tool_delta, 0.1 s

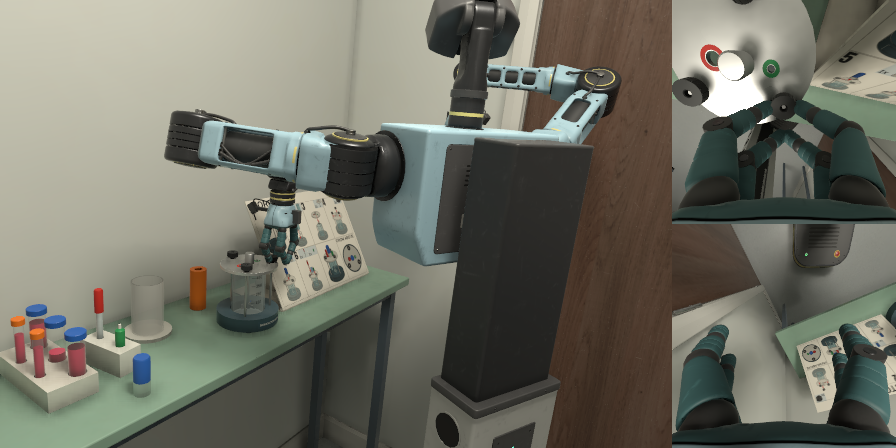R 336 136 1356, 0 100 0, -86 0 -51, 112, tips 19 -66 131, 19 66 131, -19 66 131, -19 -66 131. L -107 384 1157, 0 100 0, 40 0 92, 18, tips 20 16 129, 19 -17 130, -19 -3 131, -19 5 130. Base. Camera 546, 2 24 97, 100 -8 0

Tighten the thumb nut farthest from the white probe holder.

R500500500500500500500 L500499499499501509485t499467480i500547460m500544451r500455453 B500500500
